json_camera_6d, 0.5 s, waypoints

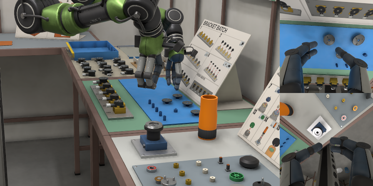R 30 -15 1201, -1 96 28, -38 25 -89, 17, tips 0 -18 129, 12 16 131, -12 17 130. L 128 -36 1734, -3 96 29, 21 29 -94, 47, tips 0 33 145, 12 -31 147, -12 -32 146. Base. Camera 1311, 2 -96 -28
{"right": {"position": [0.030, -0.015, 1.201], "rotation": [0.925, 0.118, -0.362, -0.381, 0.252, -0.890], "gripper": 0.017, "thumb": [0.000, -0.018, 0.129], "index": [0.012, 0.016, 0.131], "middle": [-0.012, 0.017, 0.130]}, "left": {"position": [0.128, -0.036, 1.734], "rotation": [0.978, -0.034, 0.207, 0.208, 0.286, -0.936], "gripper": 0.047, "thumb": [0.000, 0.033, 0.145], "index": [0.012, -0.031, 0.147], "middle": [-0.012, -0.032, 0.146]}, "base": [0.000, 0.000, 0.000]}

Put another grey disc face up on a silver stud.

{"right": {"position": [0.029, -0.016, 1.201], "rotation": [0.925, 0.118, -0.362, -0.381, 0.253, -0.889], "gripper": 0.018, "thumb": [0.000, -0.018, 0.130], "index": [0.012, 0.017, 0.131], "middle": [-0.012, 0.016, 0.130]}, "left": {"position": [0.140, -0.022, 1.732], "rotation": [0.981, -0.033, 0.192, 0.193, 0.281, -0.940], "gripper": 0.047, "thumb": [0.000, 0.033, 0.145], "index": [0.012, -0.032, 0.147], "middle": [-0.012, -0.031, 0.146]}, "base": [0.000, 0.000, 0.000]}
